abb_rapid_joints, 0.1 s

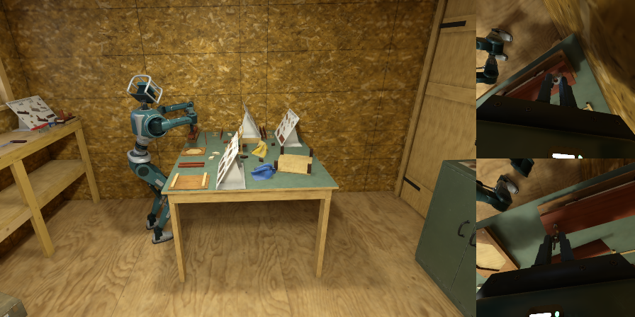R joints 91 -6 -86 70 -91 94 -70, 449 106 118, 0 -1 -100, 56 83 0, 16. L joints 83 49 -74 75 83 -99 130, 544 341 114, 0 0 -100, 97 26 0, 16. Torso joints 343. Base. Camera -397 -2262 839, 46 80 -38, 86 -50 -2
T_ROB_R: MoveAbsJ [90.9,-5.8,-85.8,70.3,-90.9,94.4,-69.6], vmax, fine, tool0;
T_ROB_R: g_MoveTo 15.7;
T_ROB_L: MoveAbsJ [83.3,48.8,-74.4,75.2,82.9,-99.3,130.1], vmax, fine, tool0;
T_ROB_L: g_MoveTo 15.7;
Set_torso [343.2];
Set_base [0.0,0.0,0.0];

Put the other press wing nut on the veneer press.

T_ROB_R: MoveAbsJ [90.4,-6.5,-86.2,70.3,-91.2,94.0,-68.9], vmax, fine, tool0;
T_ROB_R: g_MoveTo 0.2;
T_ROB_L: MoveAbsJ [83.3,46.9,-74.6,72.7,82.4,-98.9,129.4], vmax, fine, tool0;
T_ROB_L: g_MoveTo 0.0;
Set_base [0.0,0.1,0.0];
